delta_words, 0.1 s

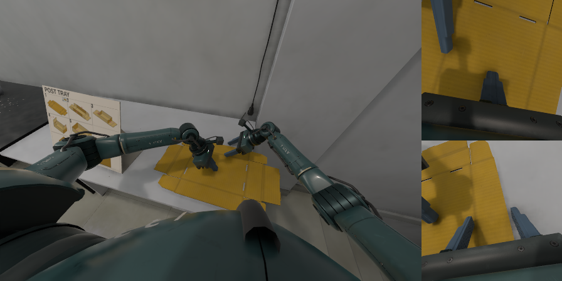R 89 518 446, -69 70 17, 29 5 95, 69. L 18 518 336, 45 89 -10, -23 1 -97, 0. Base. Camera 536, 0 72 69, 100 0 0

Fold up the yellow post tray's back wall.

R down 7 away 1 tipnear 1 open 1 L left 1 down 15 near 2 tipnear 1 tipleft 1 B500500500
